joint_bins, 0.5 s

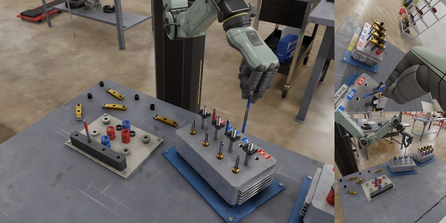R joints -49 35 95 4 -91 -17, 509 531 281, 14 -2 -99, 42 91 4, 0, tips 20 45 149, 22 67 150, 8 55 76, -13 51 68. Torso joints 758. Base. Camera 1146 661 703, -69 -40 -61, -50 87 -1

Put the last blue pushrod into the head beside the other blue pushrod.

127 121 120 127 143 128 0 128 128 128 128 128 128 128 128 128 128 128 128 128 128 128 128
